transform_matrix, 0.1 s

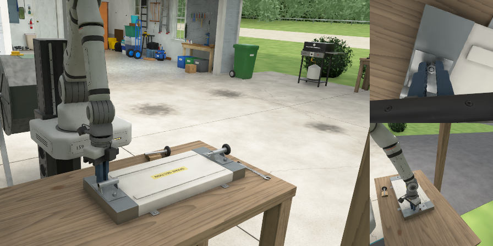R 423 -86 63, 0 0 -100, -34 94 0, 12. Base. Camera 1263 -531 563, -69 65 -31, 67 74 6
matrix: -0.942 -0.336 -0.003 0.423 -0.336 0.942 0.000 -0.086 0.002 0.001 -1.000 0.063; gripper: 0.012
base: 0.000 0.000 0.000

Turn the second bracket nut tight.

matrix: -0.989 0.150 -0.002 0.424 0.150 0.989 0.001 -0.086 0.003 0.001 -1.000 0.063; gripper: 0.007
